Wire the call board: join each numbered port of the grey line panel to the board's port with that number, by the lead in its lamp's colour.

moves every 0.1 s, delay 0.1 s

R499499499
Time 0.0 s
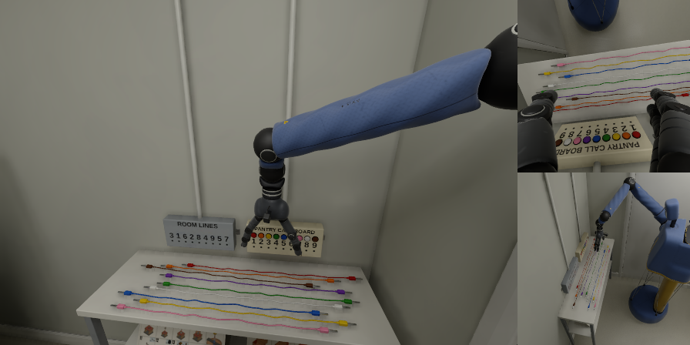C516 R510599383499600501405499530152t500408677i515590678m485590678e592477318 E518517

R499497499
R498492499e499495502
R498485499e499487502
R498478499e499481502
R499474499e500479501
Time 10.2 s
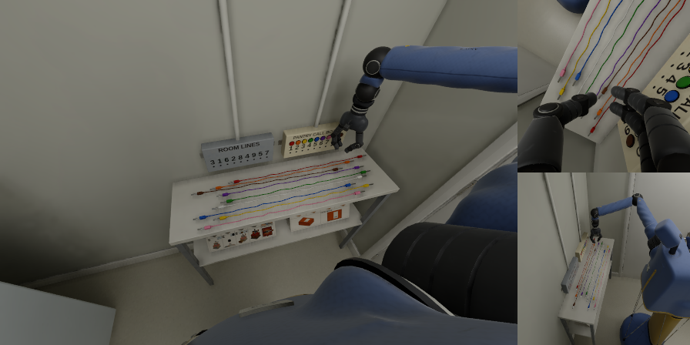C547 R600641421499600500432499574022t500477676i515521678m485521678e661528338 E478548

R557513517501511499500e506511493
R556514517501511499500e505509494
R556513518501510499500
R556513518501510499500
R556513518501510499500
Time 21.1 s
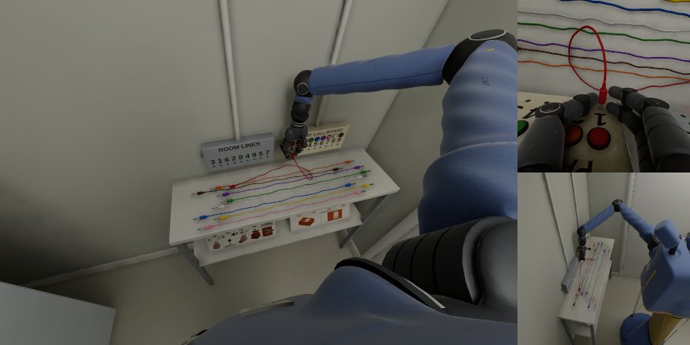C547 R542659430499600505404500470014t500479676i515517677m485515677e626533372 E478548

R500495497t500501500
R501491493
R506490486501501501500m500501500
R512492478502502503500t500499500i500501500m500501500
R518497473503503505500i500502500m500501500
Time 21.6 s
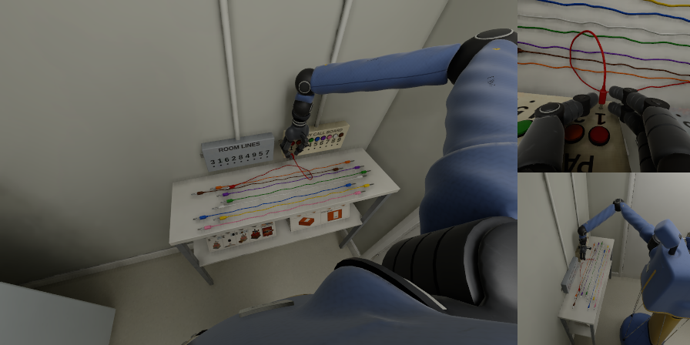C547 R543657428498600506404500471016t500480676i515518677m485518678e630533370 E478548

R520501472503503506500t500499501e540509469
R516507479502503505500
R509512491m500501500
R502513502
R498505509i500501501
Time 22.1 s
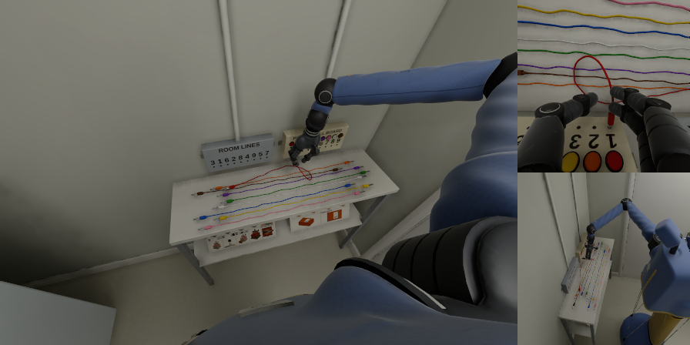C547 R550660418491599510403493476018t500479677i515520677m485519678e644537359 E478548

R497498510
R497496510
R496495511m500500501
R495495514
R494495516502501501500
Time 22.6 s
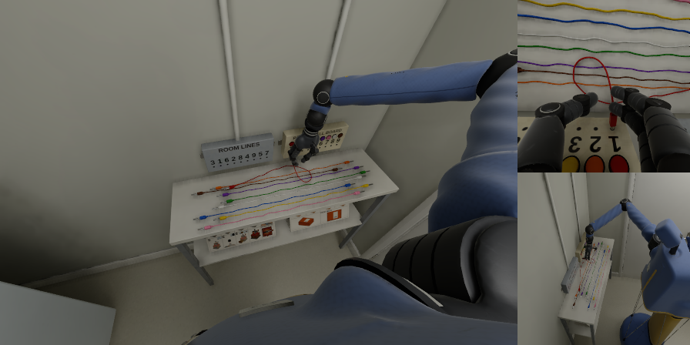C547 R550662421491599509404493475019t500479677i515521678m485520678e642538361 E478548

R494497514
R496496512
hold
hold
hold
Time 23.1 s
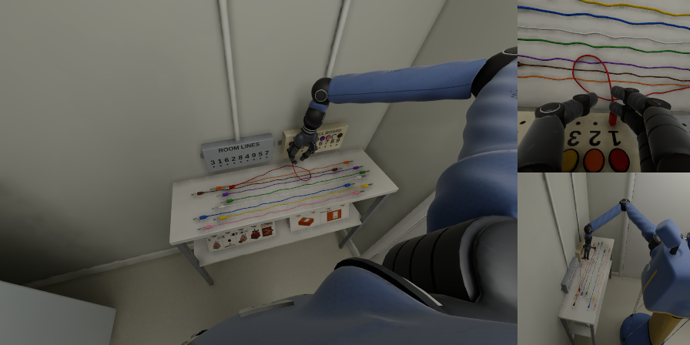C547 R550661425491599508404493473019t500479677i515521678m485521678e640538364 E478548

hold
R501495502t500498500i500501500m500501500
R508493493502504501500e514499487
R519491483501506500500
R529490477501509500500m500498499
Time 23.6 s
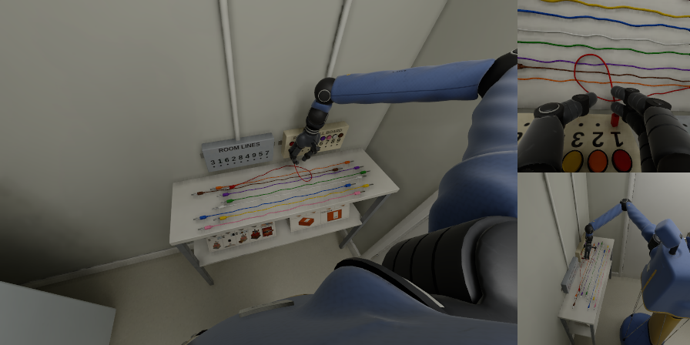C547 R552660422490599509403493475023t500477677i515521678m485523679e643537360 E478548

R544495481499516500500
R554499493498524500500
R559502503497528500500e523507473
R559504506497529499500e520506476
R558503506497529499500e518507477
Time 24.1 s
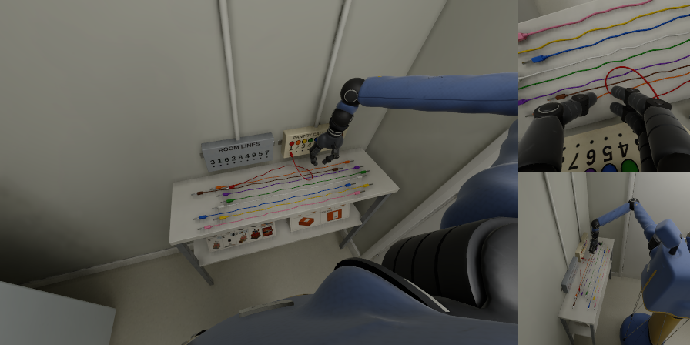C547 R578659418493599509401492512022t500477677i515522678m485522678e658540344 E478548

R558503505497528499500e518507477
R557504506497528499500e514506481
R555505508498528499500e510505486
R549508515498528499500
R543511521497527499500
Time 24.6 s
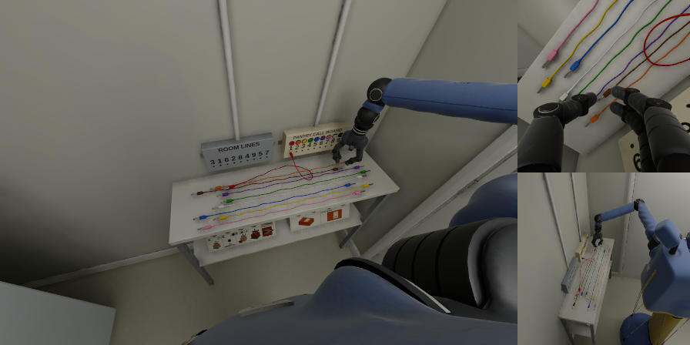C547 R608663422497600506420494560022t500477677i515522678m485522678e666543333 E478548

R534514527497525499500
R527517531498524499500
R522518534499523499500
R520518534499521499500e475501532
R516514528499517499500
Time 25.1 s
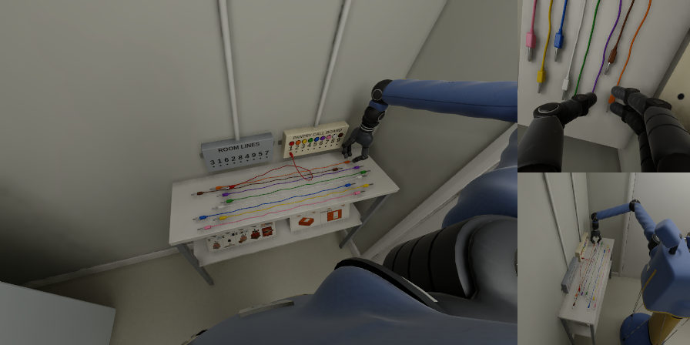C547 R625672437499600501454499589022t500477677i515522678m485522678e660545341 E478548

R510509521500513499500
R505504510
R501500502501502499500
hold
hold
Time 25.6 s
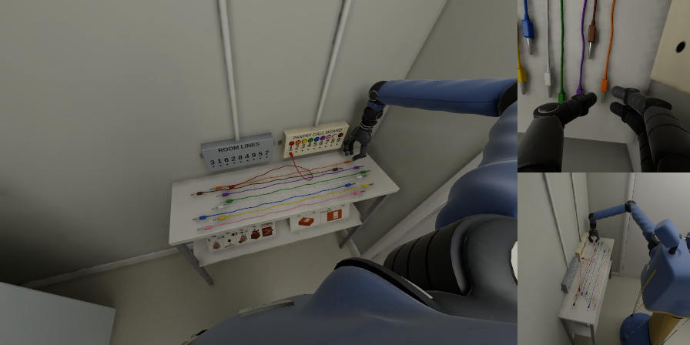C547 R629677445500600500469500595022t500477677i515522678m485522678e654545349 E478548

hold
hold
R495504497500502500500t500502499i500497499m500498499
R492511496500505500500t500507497i500494498m500494498
R492514496500505500500t500503499i500497499m500498499
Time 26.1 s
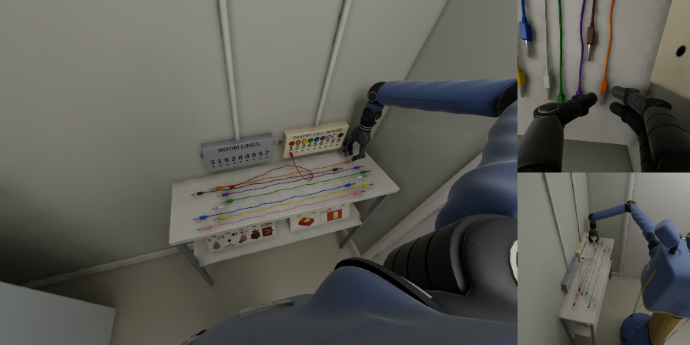C547 R628678444500600500471500596020t500478676i515520678m485521678e653545349 E478548

R495514496t500507498i500495498m500495498
R497512497t500511496i500491497m500491497
R499511498t500497501i500502501m500503501
R499507499t500493503m500504502
R500505498t500491504i500507503m500506503
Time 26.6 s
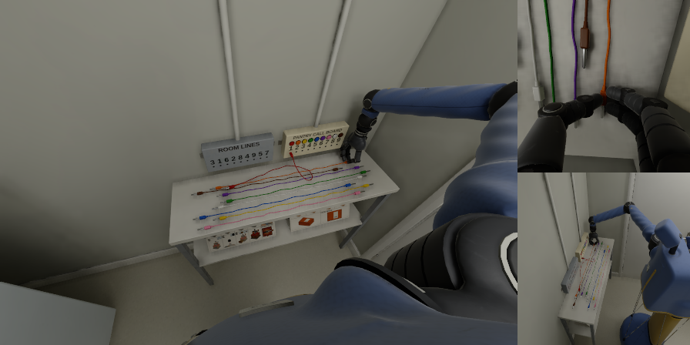C547 R627685444500600500474500597007t500486673i515515676m485516676e652548351 E478548

Rt500494502
Rt500497501
R499501498500501500500
Rt500498502i500503501
Rm500502501
Rt500502501i500498501m500498501
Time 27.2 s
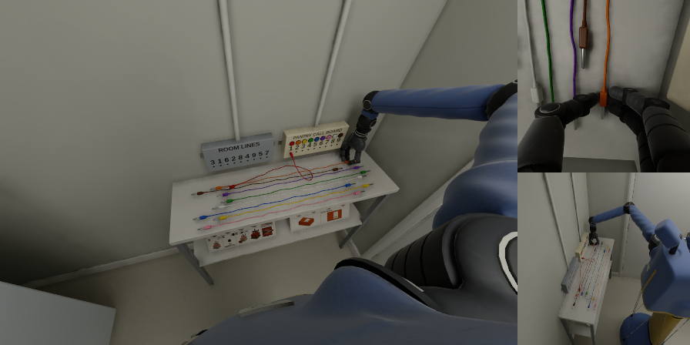C547 R627686444500600500475500597016t500480676i515518678m485518678e651549352 E478548

Rt500504500i500496500m500496500
Rt500505500i500495500m500495500
Rt500505500i500495500m500495500
R500502499t500501500i500499500m500499500
Rt500507497i500495498m500495498
Rt500515493i500490495m500490495
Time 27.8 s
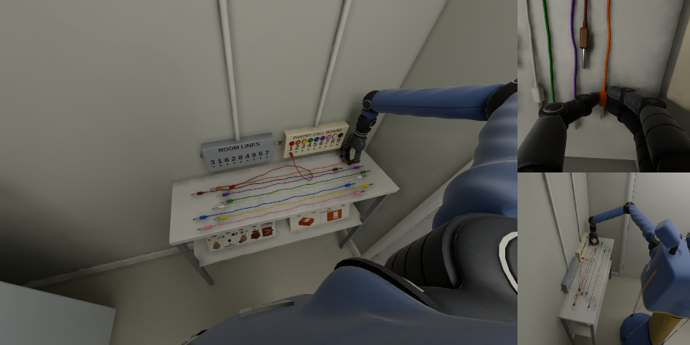C547 R627686444500600499475501597010t500482677i515515678m485515678e651549352 E478548

Rt500521490i500485493m500486493
R499500498i500486494m500486494
R500494497t500519492m500487495
R500485495e503495498
R498475493501498500500t500518492e506491493
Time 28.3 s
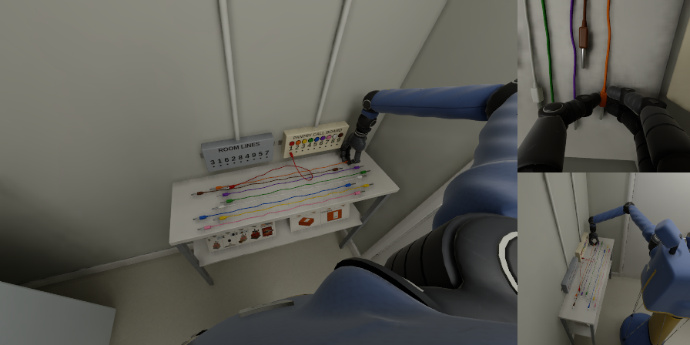C547 R627686444500600500475500597007t500484676i515514677m485513677e652549351 E478548

R494467490501496501500t500513494i500490496m500490496
R485462483502487502500t500512495m500491496
R475460476503477504500t500513494m500490496
R469462473503472505500t500515493i500488495m500488495
R467465472503472505500t500517493i500486495m500487495
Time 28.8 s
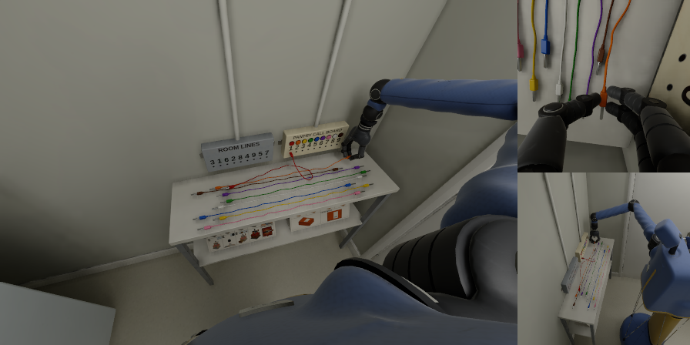C547 R621670437497600503458496590007t500484676i515514677m485514677e660544341 E478548

R462470474503471505500t500518492i500485494m500486494
R459477475503471505500
R455485476503471505500e504497494
R453492477503471505500
R449498478503471505500
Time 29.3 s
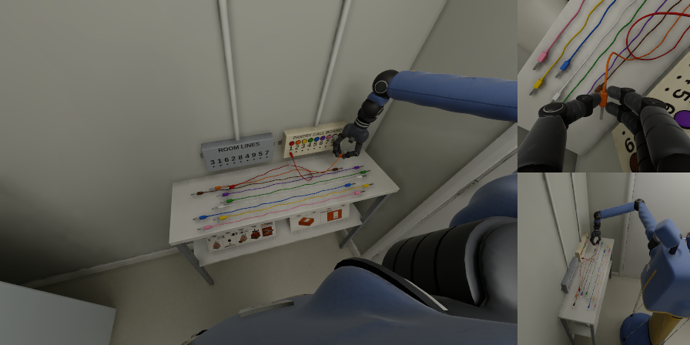C547 R600656425487599506419486557007t500484676i515514677m485514677e667543332 E478548

R448503479503471506500
R447504479503471506500
R447504480503472506500e489497515
R448505482503473505500
R452505486503475505500
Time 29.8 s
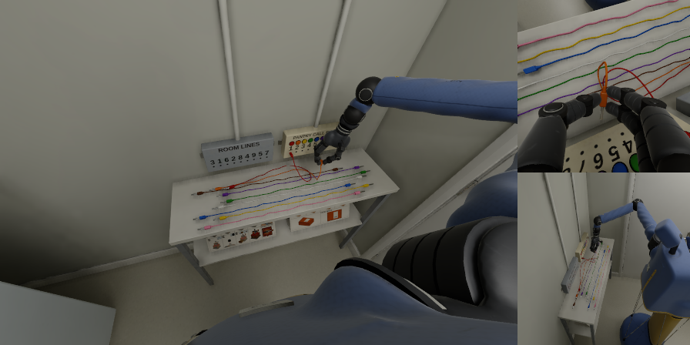C547 R573657414476597502403476508007t500484676i515514677m485514677e663542337 E478548

R462505490503480504500
R474503494502487503500
R487500496501493502500
Rt500513495i500489496m500490497
Rt500512495i500490496m500491497
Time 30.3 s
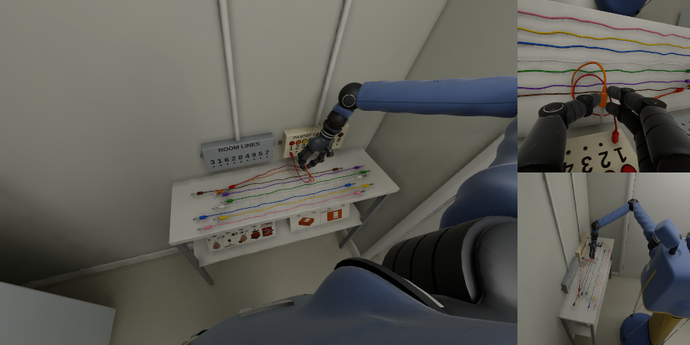C547 R557660410471596498407472477007t500484676i515514677m485514677e658542345 E478548

hold
R499499501
R497499509500499500500
R495499518500497501500
R492500527500496501500e480494521
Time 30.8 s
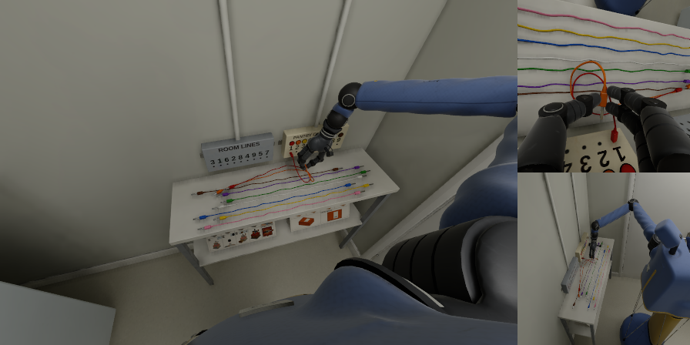C547 R556660412471596498407471476007t500484676i515514678m485514678e657541346 E478548

R492500531500496500500
R492498528500497500500
R495498520
R496498513m500490496
R497498509
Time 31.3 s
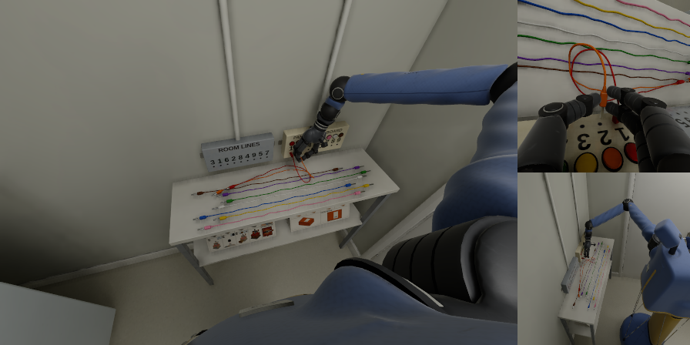C547 R553660425470595495409470471007t500484676i515514678m485514678e648539355 E478548

R498498506
R498498504
R498499502
hold
hold
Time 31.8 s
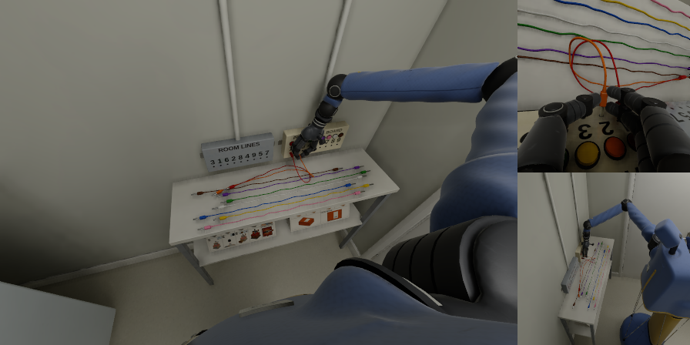C547 R552660429470595495409470471007t500484676i515514678m485514678e645539358 E478548

hold
hold
R498497501
R497497504
R497497506
R497497507t500514494i500488495m500489495
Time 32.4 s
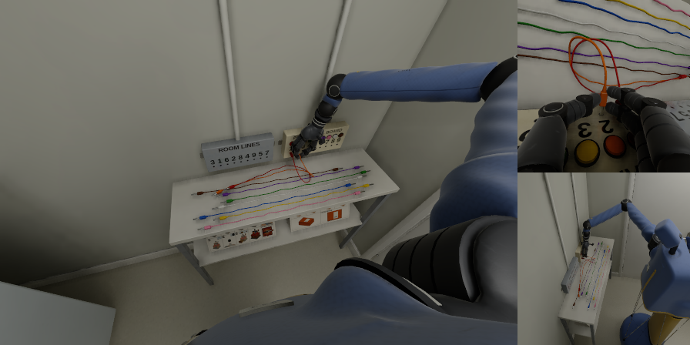C547 R552660430470595495409470471007t500484676i515514678m485514677e644539358 E478548

R497497505t500516493i500486494m500488495
R498497502t500518492i500485494m500486494
hold
hold
Rt500513495i500488496m500490496
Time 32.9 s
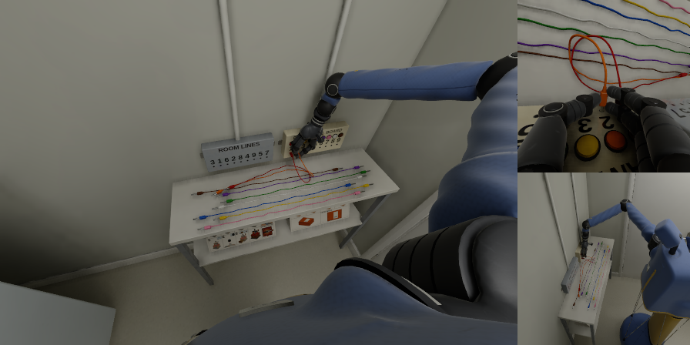C547 R551660432470595495409470471007t500484676i515514677m485513677e643539360 E478548

Rt500505499i500496499m500497499
Rt500499500i500501500m500501500
Rt500498500i500502500m500502500
Rt500497500i500503500m500503500
Rm500503500
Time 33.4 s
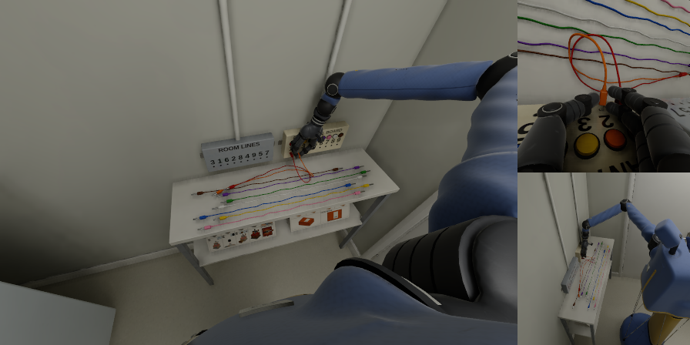C547 R551660432470595495409470471012t500481677i515516678m485515678e643539360 E478548

Rt500499499
Rm500502500
hold
hold
R500498498
R502494496
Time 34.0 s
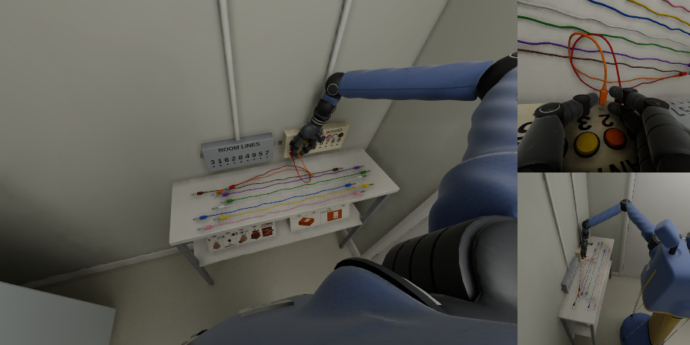C547 R551660432470595496409470471015t500480676i515518678m485518678e643539359 E478548

R504490491501500499500i500501500m500501500
R508490483503502494500t500499501i500502500m500502500
R511494475506504490500e511495489
R511497472508505487500
R511501474509505486500
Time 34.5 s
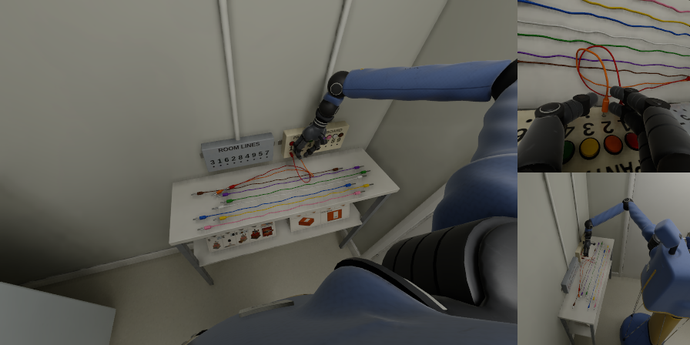C547 R555657425479598503406480473018t500479676i515520678m485519678e648537355 E478548

R508509485506503491500
R505515495502501496500
R502511504
R498503509m500500501
R497499510m500500501
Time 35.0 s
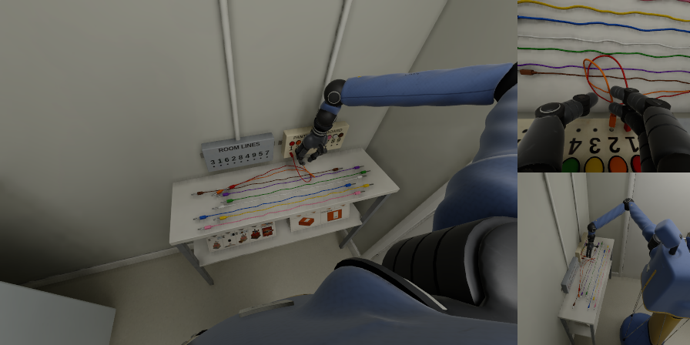C547 R559661422490599510403492475019t500479677i515520678m485520677e649538355 E478548

R496498512
R496498515m500500501
R495497517
R494497521
R493498523m500500502e491497508
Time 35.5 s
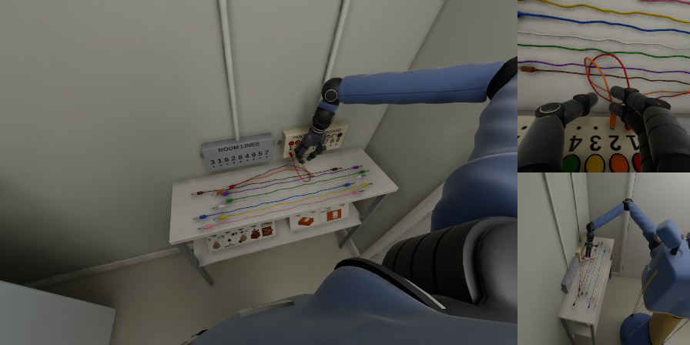C547 R558661425490599508404492473018t500479677i515520678m485519677e646538359 E478548

R494501517e492497507
hold
Rm500502503
hold
R497501512t500498500i500502500m500504503
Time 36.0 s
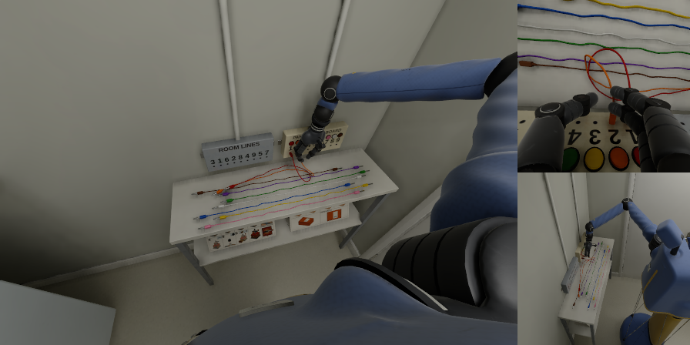C547 R558660428490599508404492473018t500479677i515520678m485519677e644537360 E478548

R501499504m500505503
R507498494
R516496482501505500500
R526494473500508500500m500501500
R538495473499516500500m500499499
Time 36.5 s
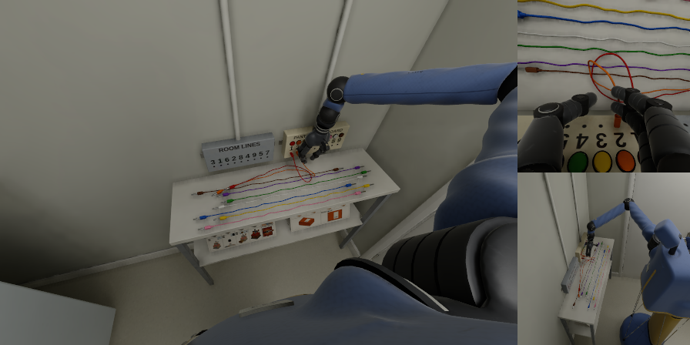C548 R563660421490599509403492477023t500477677i515522678m485524680e650537353 E478548

R546497479498524499500m500498498e528506468
R549501485497528499500
R550502489497529499500m500499499
R550503490497529500500
R550503489497529500500
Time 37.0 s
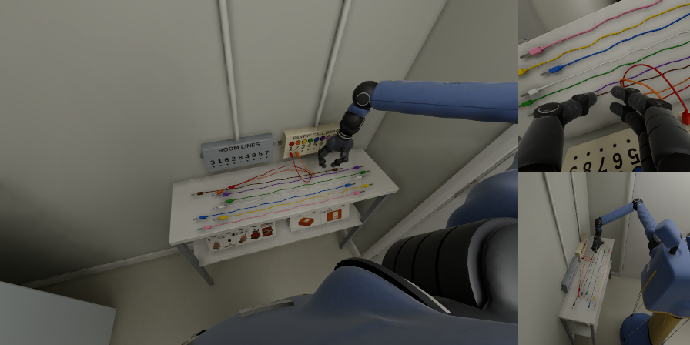C547 R587660413494599509403492522022t500477677i515522678m485522678e664542336 E478548

R551503488497529499500
R551502488497528499500
R549504489497528499500
R547508489497528499500
R545513490497528499500
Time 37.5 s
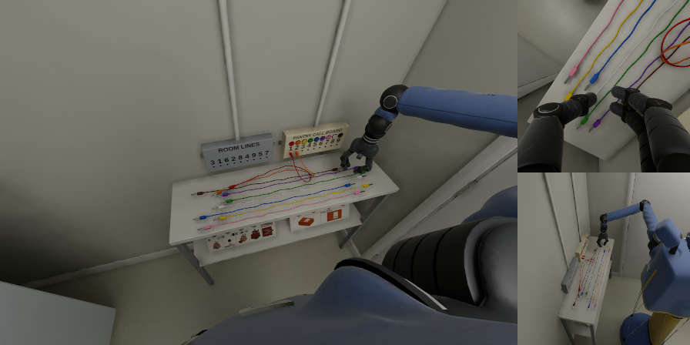C547 R614663407498600505427495568022t500477677i515522678m485522678e674547320 E478548

R543516490497527500500
R541520491497527500500
R538522491498526499500
R530519493498521499500
R521513494499514499500
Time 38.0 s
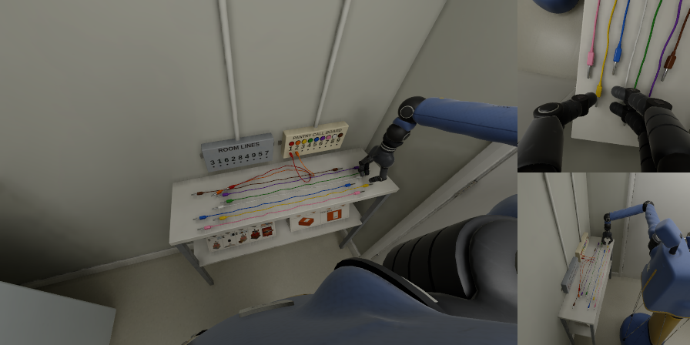C547 R636674403499600500467499595022t500477677i515522678m485522678e677550312 E478548

R510506497500507499500
R503501497
hold
R499498498500500500500
hold
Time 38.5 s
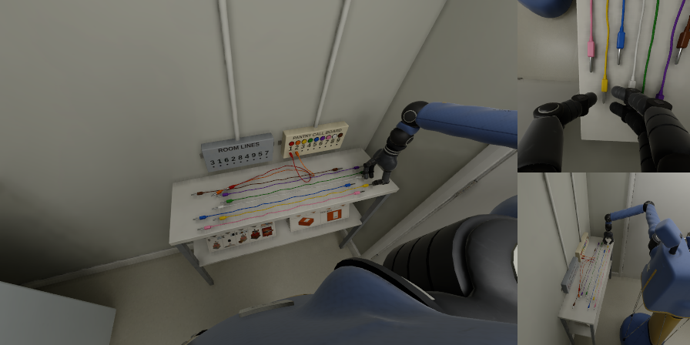C547 R640677402500600500476500597022t500477677i515522678m485522678e678550311 E478548

R499500499
R495505498t500505499i500496499m500496499
R491510497t500502500i500497500m500498500
R491513498t500506498i500495499m500495499
R493514498t500499500i500500501m500500501
R496513498i500501500
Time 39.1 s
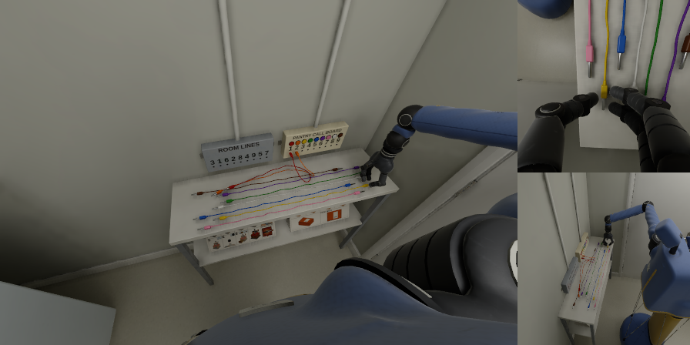C547 R638681402500600499477501597016t500480676i515519678m485519678e677550313 E478548

R499511498t500498501m500501500
R499507499
R499504498
R499503498
Rm500501501
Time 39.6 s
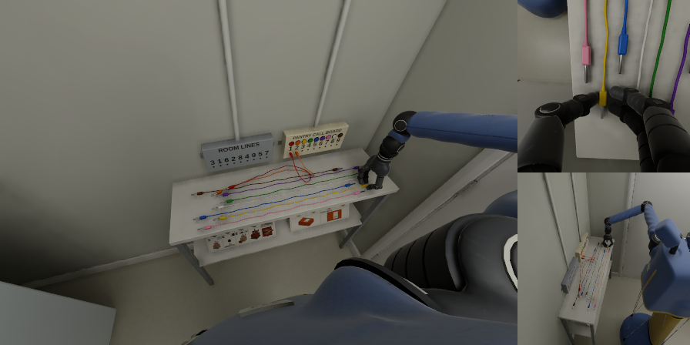C547 R637686402500600500477500597017t500480676i515519678m485519678e676550315 E478548

R499503498i500500501
hold
Rt500503501i500497501m500497501
Rt500504500i500496500m500496500
Rt500505500i500495500m500496500
Rt500505500i500495500m500495500
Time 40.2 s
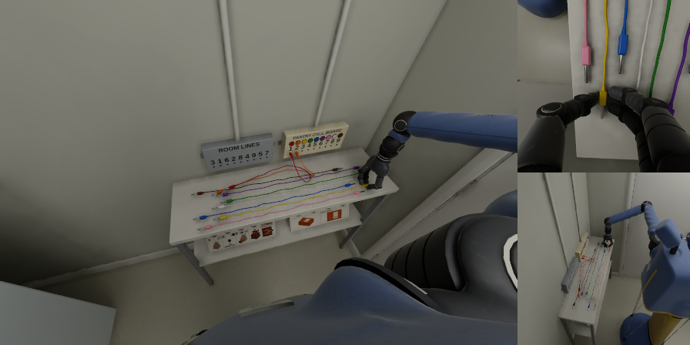C547 R637686402500600500477500597013t500481677i515516678m485516678e676550316 E478548

Rt500502500i500495500
R499504499501500500500t500504498i500498499m500498499
Rt500512495i500493497m500493497
Rt500519492i500488495m500489495
R499502497t500520491i500487494m500487494
R500495496
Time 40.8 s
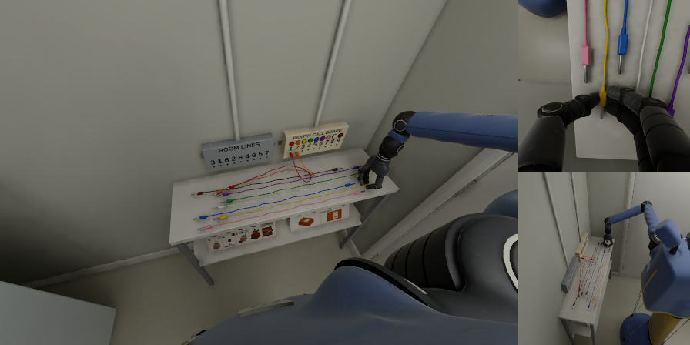C547 R637686402500600500477500597008t500483676i515513677m485513677e676550316 E478548

R500487496t500518492i500486494m500486494
R498474499500499500500
R494465505500497500500
R487462521501493501500
R480462537502488502500
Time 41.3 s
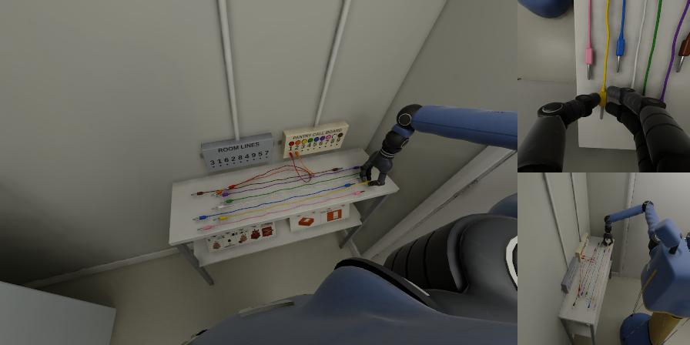C547 R636678402500600500475500597007t500484676i515513677m485513677e677550312 E478548

R476463545502486502500
R473465544502485502500
R467470534502482503500
R461475522503478504500
R459484509504475504500e492494513
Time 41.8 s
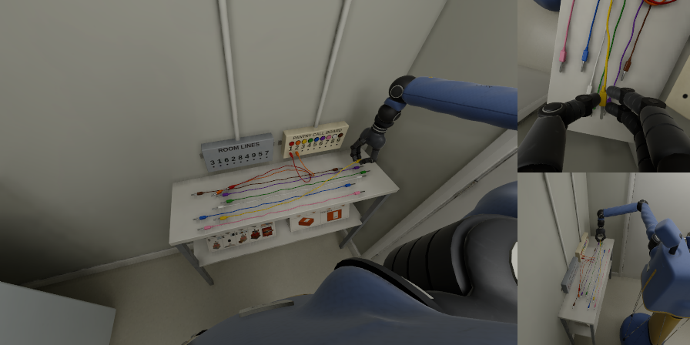C547 R624660423495600503451495587007t500484676i515513677m485513677e670547326 E478548

R459492498504472504500e495495508
R457497490504471505500e497498505
R455501486504471506500
R454502484504471506500
R453503483504471505500
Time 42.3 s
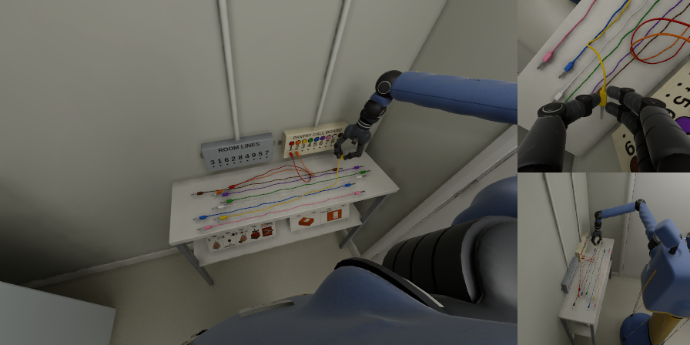C547 R601657423485599505416485552007t500484676i515513677m485513677e668545330 E478548

R452503483504471505500
R452503483504471506500
R453503484504472506500
R456504487504473506500
R464504490503478504500e488495516
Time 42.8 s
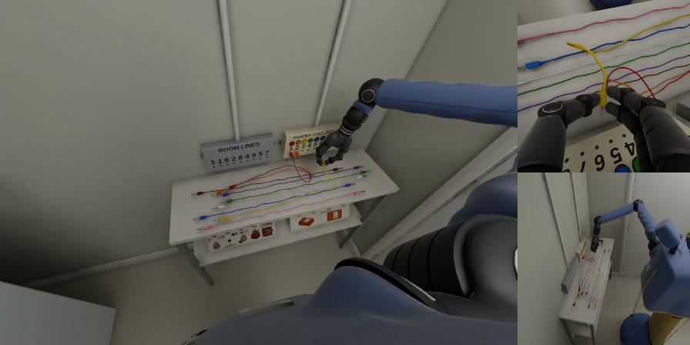C547 R576659415475597502403475501007t500484676i515513677m485513677e665545335 E478548

R474503494502485503500
R486500497501492502500
hold
hold
hold
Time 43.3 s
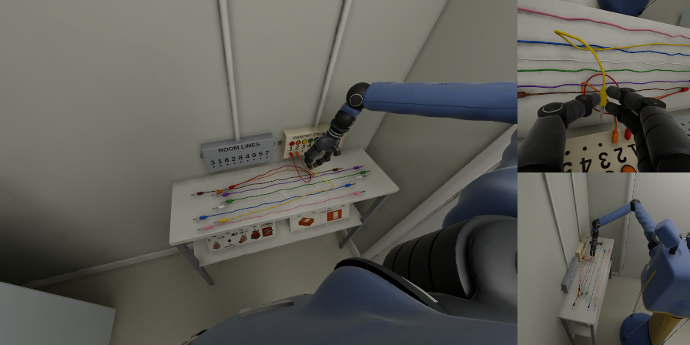C547 R565661412471596498407471477007t500484676i515513677m485513677e661544341 E478548

R497498508
R494498518500499500500
R492499527
R491499530500499500500
R492498526500499500500
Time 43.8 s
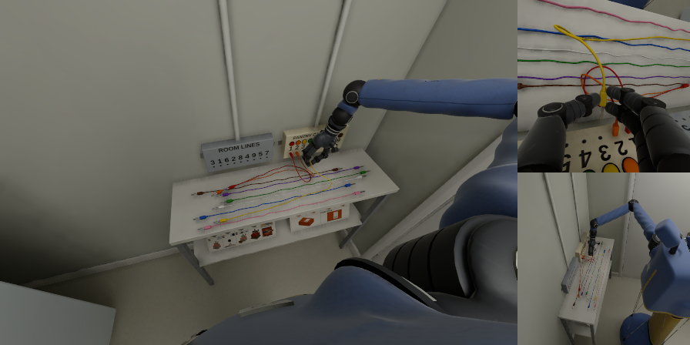C547 R563661419470595497407471476007t500484676i515513677m485513677e657544346 E478548

R494498519
R496498512e490496511
R497497508
R497497506501500500500
R498498505
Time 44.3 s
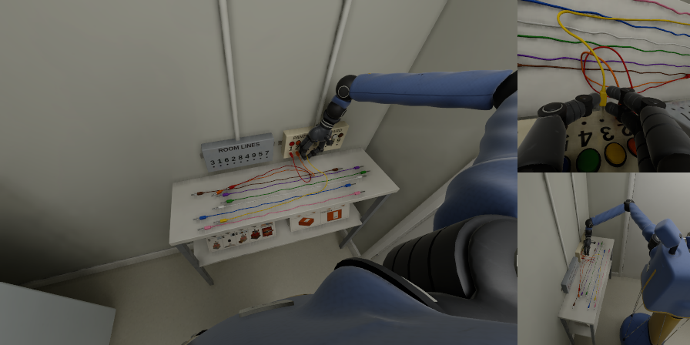C547 R561661429470595497408470475007t500484676i515513677m485513677e650542353 E478548

hold
hold
hold
hold
hold
R498498503
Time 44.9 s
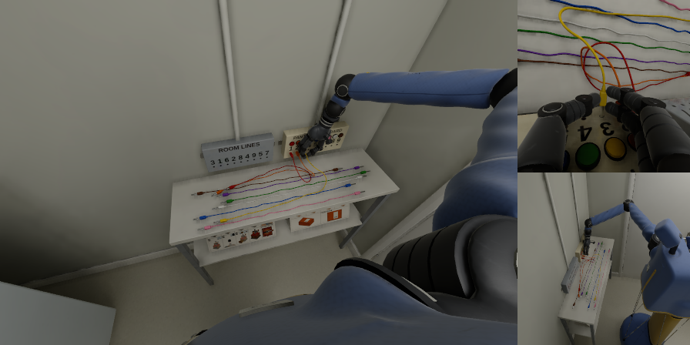C547 R560661431470595497408470475007t500484676i515513677m485513677e649542354 E478548

R497497507
R497496509
R497496508
R497496505
hold
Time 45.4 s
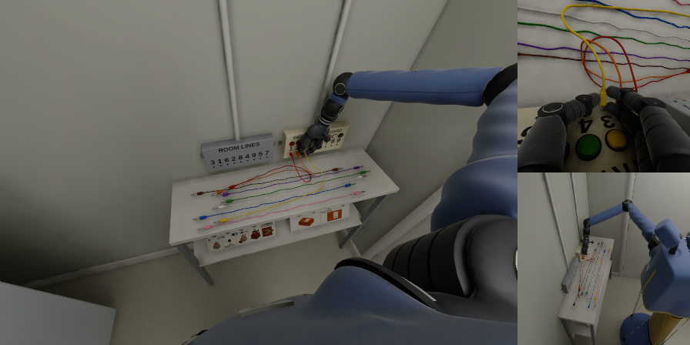C547 R560660434470595497408471475007t500484676i515513677m485513677e647542356 E478548

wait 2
Rt500509496i500493497m500493497
Rt500501500i500499500m500499500
Rt500499500i500501500m500502500
Rt500498500i500503500m500503500
Rt500498500
Rm500503500
Rm500503500
Rt500501499
R499494498m500504500
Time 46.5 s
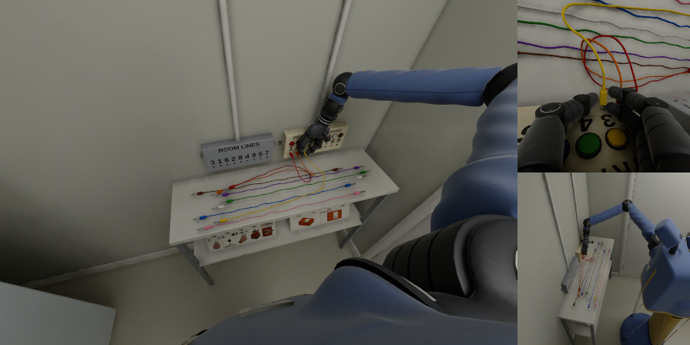C547 R560660435470595497408471475013t500480676i515516677m485515677e647542356 E478548

R502490495
R506489488502501497500
R510491478505501492500i500502500m500502500
R512495472507502488500t500498501m500501501
R512499470508503486500i500503501
